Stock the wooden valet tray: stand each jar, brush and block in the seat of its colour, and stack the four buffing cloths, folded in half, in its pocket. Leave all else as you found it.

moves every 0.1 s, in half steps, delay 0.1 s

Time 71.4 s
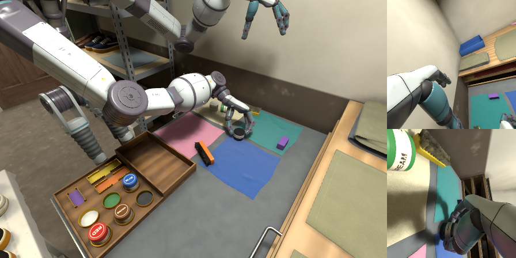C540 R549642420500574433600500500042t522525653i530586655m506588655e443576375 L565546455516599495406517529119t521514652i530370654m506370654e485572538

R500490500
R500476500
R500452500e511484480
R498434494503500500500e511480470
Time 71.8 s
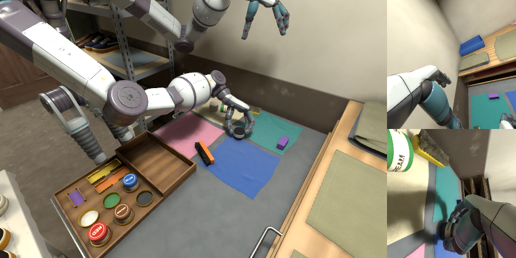C540 R549640420500574433600500500042t522524653i530586655m506588655e443576375 L565546455516599495406517529119t521514652i530370654m506370654e485572538

R489432471512504499500e503480442
R480446443522510500500e491478411
R470470419529514499500e472488393
R466484409533514499500e451504395
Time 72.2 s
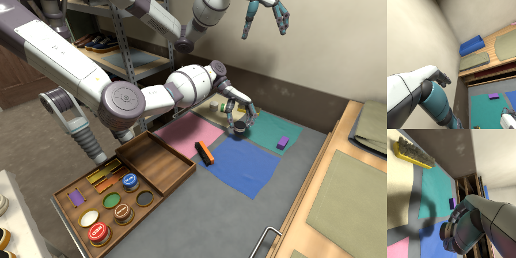C540 R547628415499579439600499498042t522524653i530586655m506588655e443572363 L565546455516599495406517529119t521514652i530370654m506370654e485572538

R462496404536514499500e432518399
R464498406536514499500e425520406
R464498406537516496500e419518412
R462498407535516495500e410526427
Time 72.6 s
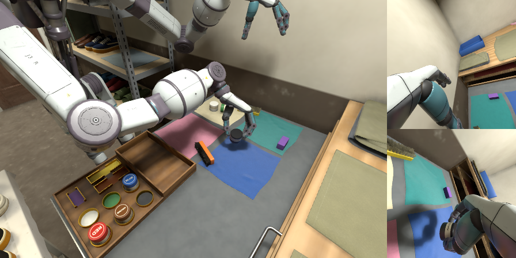C540 R540627398495591460599500488042t522524653i530586655m505588655e431574343 L565546455516599495406517529119t521514652i530370654m506370654e485572538

R462500407534516493500e404528433
R462500407534514493500
R461498405533514492500
R462498407533514492500
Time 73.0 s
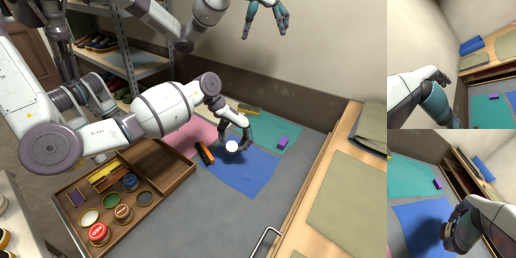C540 R532627380496599484598500478042t522524653i530586655m505588655e413578328 L565546455516599495406517529119t521514652i530370654m506370654e485572538

R460502408535514490500e403500441
R462502407535514490500e404496443
R461500405534514489500e402494447
R460502408532514487500e402494454
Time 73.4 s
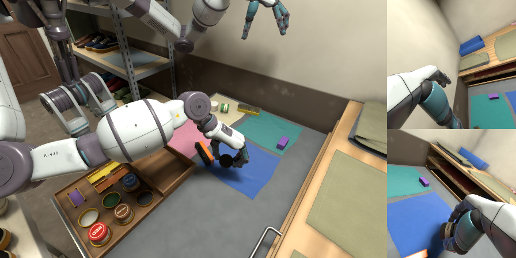C540 R525627363502600507595500469042t522524653i530586655m505588655e393579316 L565546455516599495406517529119t521514652i530370654m506370654e485572538

R460500408534514486500e403490458
R460502408534514486500e406486463
R457506408533514484500e407484468
R459504409533514484500e412482471
